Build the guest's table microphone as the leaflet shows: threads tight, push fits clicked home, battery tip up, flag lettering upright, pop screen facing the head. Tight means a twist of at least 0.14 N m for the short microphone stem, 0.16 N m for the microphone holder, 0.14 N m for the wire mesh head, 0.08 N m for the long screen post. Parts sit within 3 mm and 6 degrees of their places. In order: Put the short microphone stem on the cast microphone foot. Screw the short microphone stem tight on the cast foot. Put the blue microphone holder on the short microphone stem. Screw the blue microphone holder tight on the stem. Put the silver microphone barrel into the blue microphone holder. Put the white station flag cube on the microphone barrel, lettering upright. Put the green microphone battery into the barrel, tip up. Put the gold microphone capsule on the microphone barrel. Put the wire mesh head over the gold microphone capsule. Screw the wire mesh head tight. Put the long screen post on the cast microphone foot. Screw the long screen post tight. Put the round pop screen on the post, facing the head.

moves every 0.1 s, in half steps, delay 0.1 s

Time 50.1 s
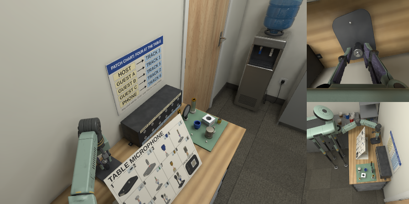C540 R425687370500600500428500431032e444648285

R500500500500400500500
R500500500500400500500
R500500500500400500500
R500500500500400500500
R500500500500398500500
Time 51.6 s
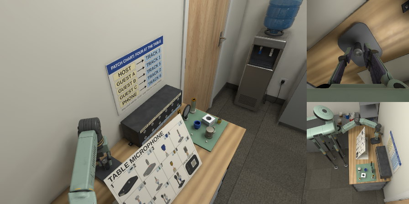C540 R425687370500600500594500535032e445642284

R500500500500500500478
hold
R500500500
hold
hold
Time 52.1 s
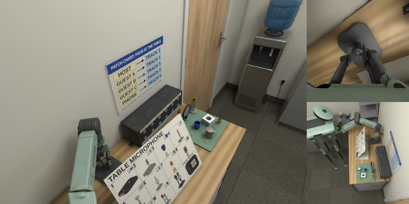C540 R425687370500600500593500536026e445642284

hold
hold
hold
R500500500500508500500
R500500500500542500500
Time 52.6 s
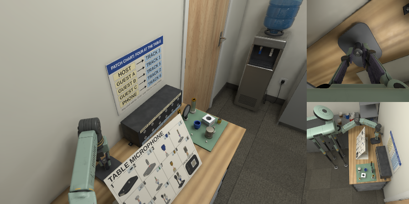C540 R425687370500600500593500536022e445642284

R500500500500578500500
R500500500500594500500
R500500500500596500500
R500500500500600500500
R500500500500592500500
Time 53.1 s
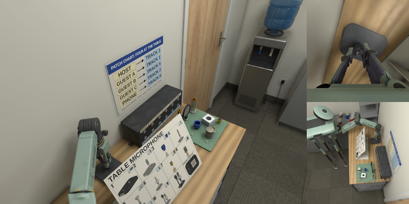C540 R425687370500600500598500479022e445644284

R500500500500560500500
hold
hold
hold
R503500498
R506500494
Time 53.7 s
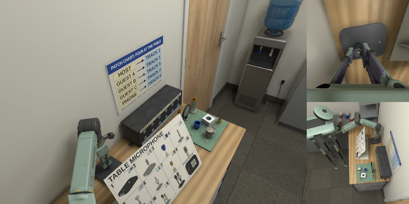C540 R425687370500600500574500432022e444645284

R511500488
R517500482
R522500479
R522500479
R520500480
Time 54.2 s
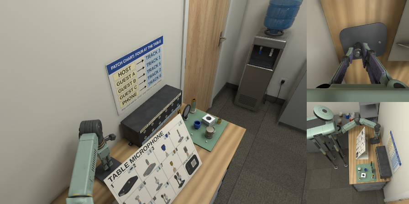C540 R427687368499600501573501432022e443645280

R517500482
R513500484
R511500488
R507500493
R505500497
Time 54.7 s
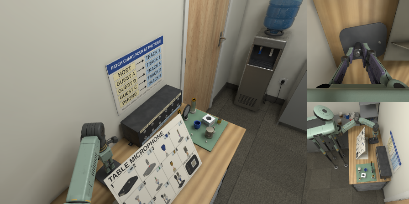C540 R430687365499600501573501432022e442644276

hold
R503500498
hold
hold
R503500498497500499518
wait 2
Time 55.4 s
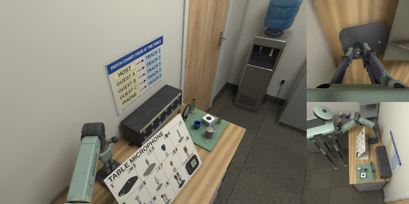C540 R430687364499600500573501432026e442644276

hold
hold
hold
R500484500
R500456500
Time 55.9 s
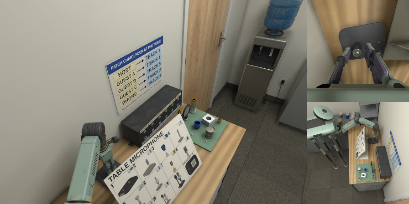C540 R430687364500600500573500432040e442644276

R504448502502498499500
R509464506504494499500
R516472513508486497500
R523466521512476497500
R528456525515472497500
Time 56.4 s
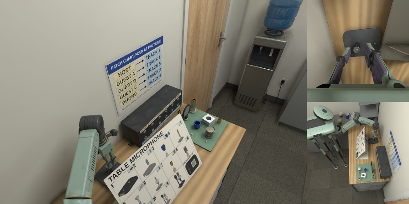C540 R432677366501600503577501436040e444640277

R531452525515470497500
R534452526517468496500
R535450527517468496500
R532450527517470496500
R535450527517470496500e504496507
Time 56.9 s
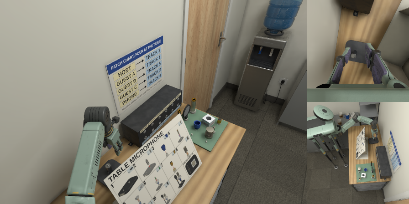C540 R441663374500598519593507464040e446634277

R535450527517468496500e502502511
R532450527516468495500e507494510
R533446529517468496500e510494515
R536446529517470496500e513492516
R536448529517470496500e514490517
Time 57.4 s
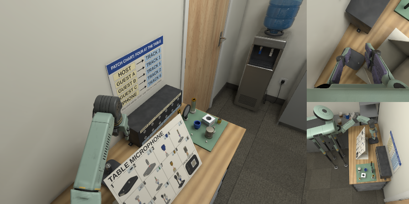C540 R451649381495594534600507495040e448632280

R536444529517468496500e515492523
R535446527517470496500e517488522
R533448529517470496500e519488526
R528452525515474497500e520492527
R521466517511482498500e516492518
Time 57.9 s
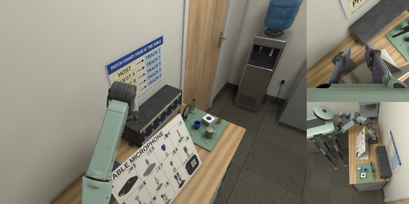C540 R460634389487588545597502524040e453629286

R513482508504490499500e511492510
R505492504503496501500
R501498502
hold
hold
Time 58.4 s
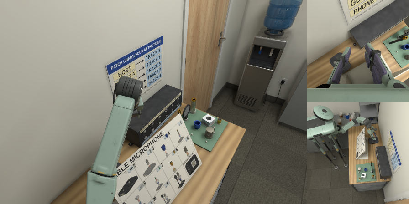C540 R463630391484586548595500531040e456627289

R503500501
R514496503499502496500
R536486508502506489500
R563476512505508482500
R588466514506510477500
R612454515508516468500
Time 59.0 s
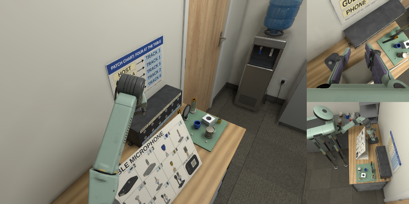C540 R470627393493586550596492527040e457627291

R634442508508520461500e526502540
R655430496506524455500e533504547
R668418483502528448500e542502549
R681404465498534442500e550500551
R679394445493538438500e554502553
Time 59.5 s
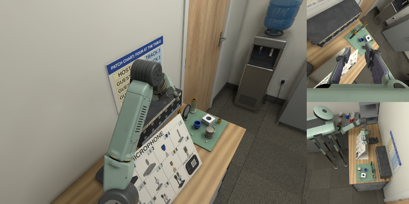C540 R509610393535578552589455507040e466627302

R673382420488544434500e559504554
R663370395481552431500e567504554
R637366377474558435500e573504550
R608360362467566435500e582504549
R572360357462572439500e586506544
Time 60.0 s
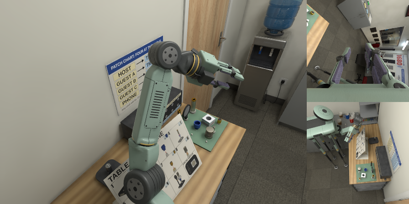C540 R554576369589544514546412488040e484626316

R532364359457578442500e588508540
R494376375455580450500e587510534
R462388394454586456500e593510530
R436402420457590459500e595510524
R419422453458592465500e595510517
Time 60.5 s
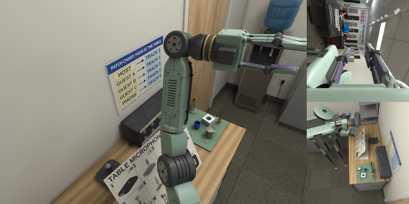C540 R562544337585494448498400509040e507627326

R409444485461592470500e593510511
R410464516465592473500
R421482544470586476500
R433498563474584479500
R448512574480578480500
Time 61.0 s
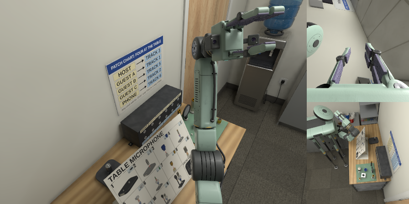C540 R537527332506449414498414551040e530629328

R468522578484568482500
R481526577485562484500
R492528572488552486500
R500528562492542488500
R503524546493532490500
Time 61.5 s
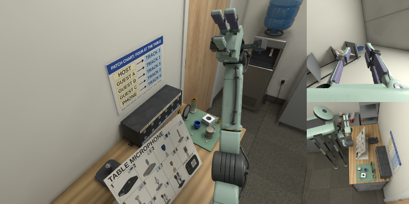C540 R529533352450441437519421558040e546631326

R504516531496522493500
R502508518498512497500
hold
R500500500
hold
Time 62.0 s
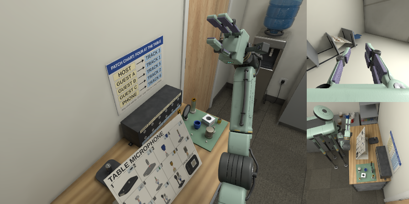C540 R529537360436442449525422557040e551631325

hold
R500500500 B500500498
B501500490
B502500475
B504499460
B505499447
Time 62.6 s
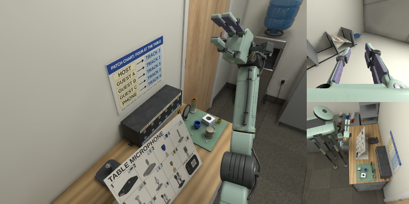C540 R534537361435442451527422556040e554631326

B506499439
B506499435
B507499432
B506500437
B506500442
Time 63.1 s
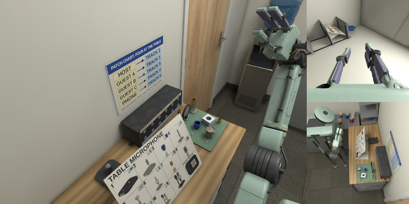C540 R564537369425442467539422548040e575631329

B504500453
B503499466
B502499480
hold
hold
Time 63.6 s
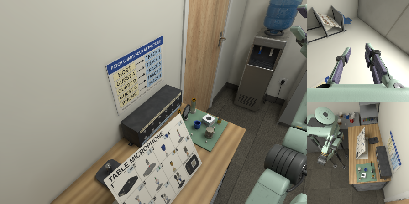C540 R586537370421442480547422541040e590631329

hold
hold
hold
hold
R487512506499502494520
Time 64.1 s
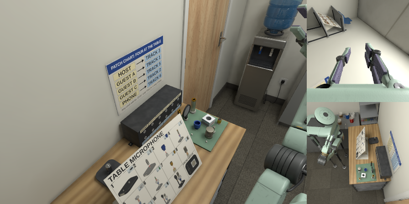C540 R586537370421442480547422541040e590631329

R473526513496504488500
R457544530494506480500
R446558544491508473500
R441566552489508469500
R444570559490510467500
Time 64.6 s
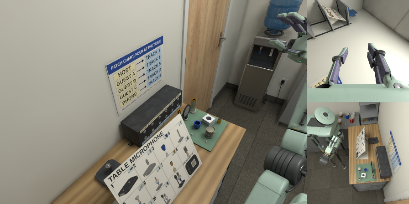C540 R577546376413453486537418543059e592636331

R449574562491510466500
R454576561489510465500
R459576557489510465500
R461576554489510465500
R464578553489510465500
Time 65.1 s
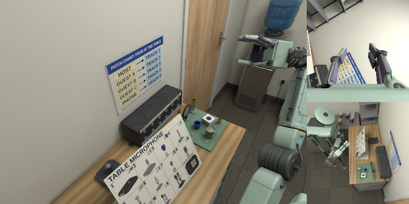C540 R563566392402482497514414549060e588635334

R467580552489510465500
R472580548489510465500
R473582547489510465500
R477582544489510465500
R479582544490510463500
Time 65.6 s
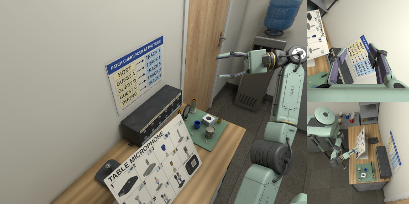C540 R554588406401514506492419558060e583633337

R481582540489510465500
R484582537489512465500
R487582535489512465500
R490582531489510465500
R490582531491510466500
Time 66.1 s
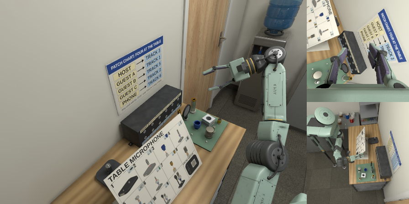C540 R549611417412546512472431567060e581635339

R491582530491510466500
R495580527489510465500
R494580525489510465500
R495578523490510467500e498502503
R498580522490510467500
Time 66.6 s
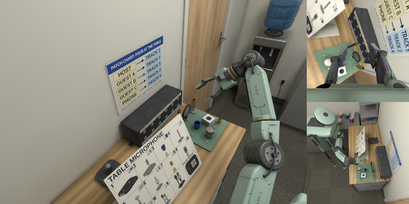C540 R546634425433573513459450576060e580638341

R499578521491510466500
R499576521489510465500
R500576519489510465500
R500576514491510466500
R501574513490508467500
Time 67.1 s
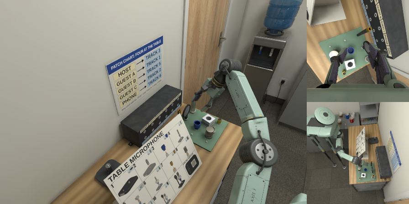C540 R546656431462592509454472584060e577639344

R503576514490510467500
R503576514491510466500
R504568512490508467500
R502552508493506474500
R501534506496504483500
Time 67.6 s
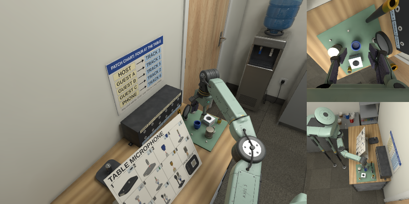C540 R547676434492600502456495590060e571642349

R502516501498502492500
hold
hold
hold
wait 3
R504514498
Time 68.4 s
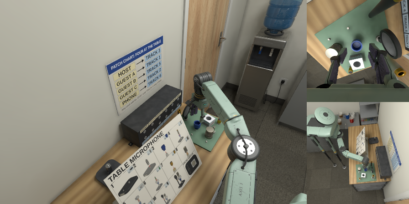C540 R547681435500600500458500591060e568643350

R505530496
R505544496
R504552498
R503540499
R502524501
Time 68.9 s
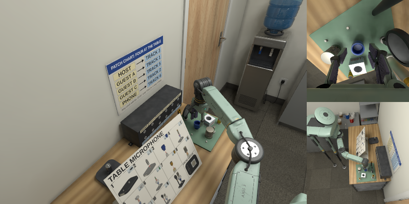C540 R548690434500600500457500590060e573647349

R498510499
hold
hold
R502500501500500500472
hold
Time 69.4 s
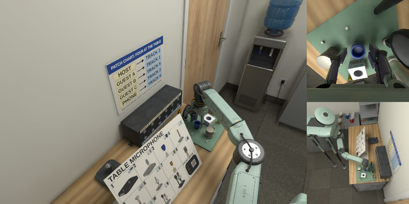C540 R548693434500600500457500591060e574649349

R500500500
hold
hold
hold
hold
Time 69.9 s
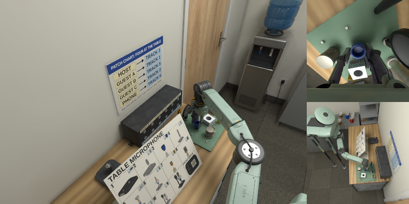C540 R548693434500600500457500591039e574649349

hold
R500496500500500500492
R500486500
R498474499
R489470491500496500500
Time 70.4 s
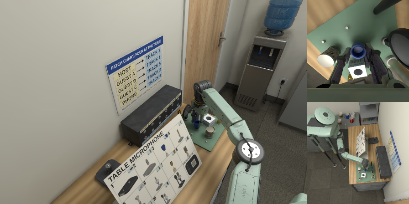C540 R548691434500600500458500591039e574648349

R477468483500490500500
R462456471500482500500
R444442462500476500500
R432436457500474500500
R428436461497474501500
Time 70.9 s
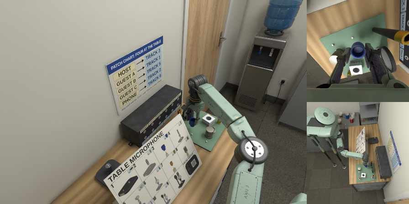C540 R540680428500600501446499584039e574642347

R424440463497474501500
R418442465500476500500
R414444467500476500500
R413448469497478501500
R411452469499480502500
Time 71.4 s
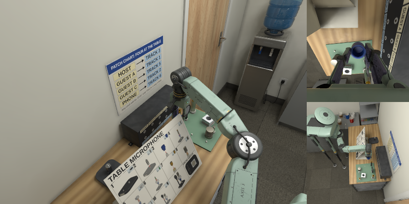C540 R516662417500600500426500568039e566634347

R412456470500480500500
R409458471500480500500
R405462470500482500500
R403466469500484500500
R404470468500484500500
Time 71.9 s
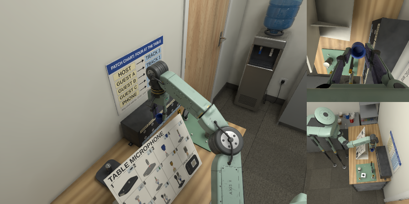C540 R490650408500600500415500553039e549628349

R404476468500486500500
R404480468500488500500
R403486462502488501500
R405494459502488501500
R407502455500490500500
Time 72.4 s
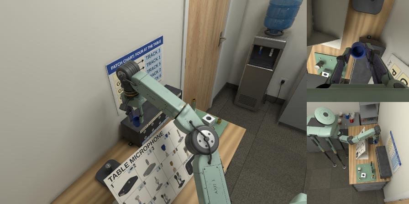C540 R464645398501600500409500542039e528625349

R411508450499492502500
R413520443499492502500
R421530438500494500500
R434540437500496500500e486506500
R440548431501496503500
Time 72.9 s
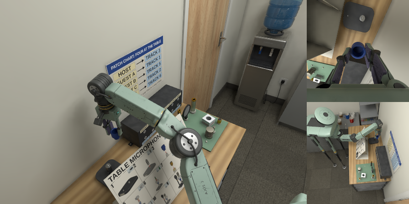C540 R443649385501600500407501536039e515626347

R455554429499496502500
R466556431
R478546448
R489532465
R496514483
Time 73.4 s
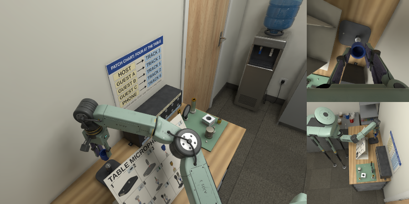C540 R431664366501600500406500533039e515630349

R500504496
hold
hold
hold
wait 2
R499510502
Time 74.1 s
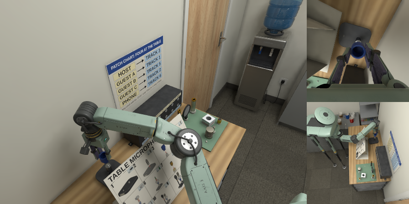C540 R430665364500600500406500533039e515630350

R499520502
R499530502
R500534500
R500530500
R500522500
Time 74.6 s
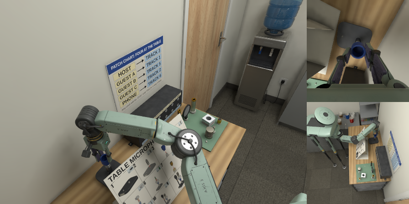C540 R430671365500600500406500533039e516633351

R500514500
R500508500500506500500
R500504500500540500500
R500504500500580500500
R500504500500596500500e503492495
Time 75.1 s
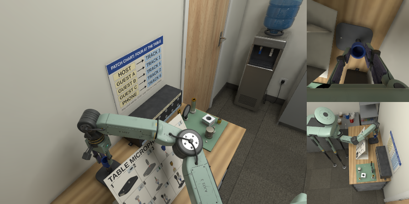C540 R430674365500600500411500545039e517634352

R500504500500600500500e503500499
R500504500500602500500
R500504500500602500500e501504503
R500504500500602500500
R499504502500602500500e499494497
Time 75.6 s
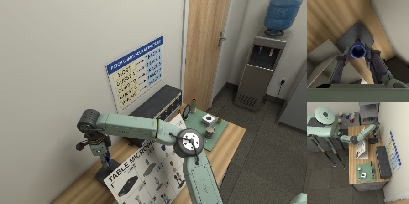C540 R430674365500600500473500596039e518632351

R499504502500600500500e501506503
R499504502500602500500
R499504502500602500500e500498500
R499504502500600500500e500510504
R499504502500600500500
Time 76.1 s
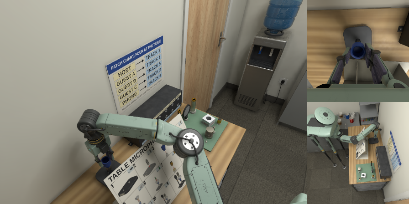C540 R430674365500600500563500577039e518632351

R499504502500600500500e502494497
R501504503500600500500e501506503
R501504503500600500500
R502504501500602500500e501502503
R502504501500604500500e501508506
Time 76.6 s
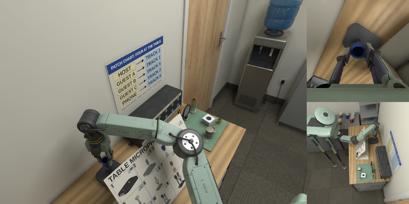C540 R430674365500600500599500486039e517632351

R501504503500602500500
R502504501500600500500
R502504501500600500500
R502504501500594500500
R502504501500560500500
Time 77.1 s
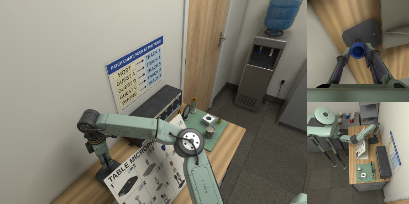C540 R430674365500600500545500411039e518629350

hold
hold
hold
R500502500
R500500500500500500511
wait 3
